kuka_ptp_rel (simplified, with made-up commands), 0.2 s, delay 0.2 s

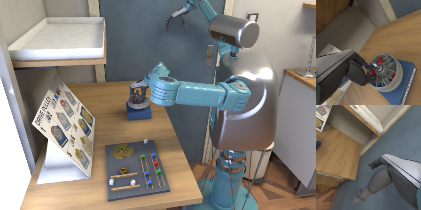R joints 158 68 -94 101 -79 103 -146, 418 -366 383, 0 0 -100, 100 0 0, 96, tips 15 -12 123, 21 106 124, 4 106 125. L joints 114 32 -101 115 54 -76 86, 548 84 105, 13 0 -99, -99 7 -13, 6, tips 16 -31 124, 16 -60 125, 7 -45 63. Torso joints 244. Base. Camera 215 1153 694, 17 -86 -48, -98 -21 2

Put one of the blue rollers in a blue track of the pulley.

L: PTP_REL {A1 0.81, A2 0.34, A3 0.74, A4 0.06, A5 1.25, A6 -0.42, A7 -0.81}
L: GRIP(7.0)
L: SET_index({index_x -0.5, index_y -0.9, index_z 0.0})
L: SET_middle({middle_x 0.0, middle_y 0.5, middle_z 2.7})
